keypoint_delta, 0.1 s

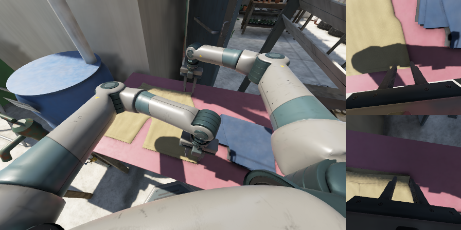R 112 532 635, 0 100 0, 95 0 -30, 47. L 92 532 176, 0 100 0, 95 0 -30, 47. Base. Head -12 52. Camera 576, 0 79 61, 100 0 0

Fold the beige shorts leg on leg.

R498516499501501500501501500 L501516501 B500500500
